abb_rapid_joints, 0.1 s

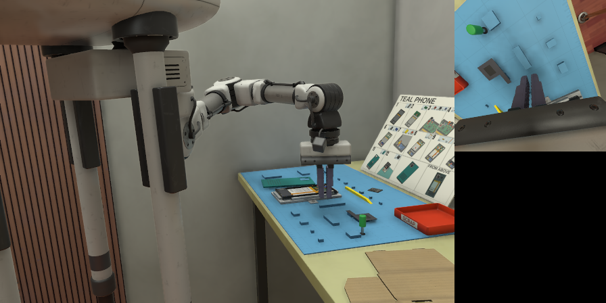R joints -26 101 85 131 -102 -87 40, 513 -236 63, 0 0 -100, -58 82 0, 6. Torso joints 600. Base. Camera -228 -652 346, 69 69 -20, 70 -72 -6
MoveAbsJ [-25.7,100.8,84.6,130.7,-101.6,-86.8,39.7], vmax, fine, tool0;
g_MoveTo 6.2;
Set_torso [599.8];
Set_base [0.0,0.0,0.0];

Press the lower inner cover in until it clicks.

MoveAbsJ [-36.0,100.3,84.7,134.0,-100.9,-86.9,40.3], vmax, fine, tool0;
g_MoveTo 7.4;
Set_base [-0.1,0.0,0.0];
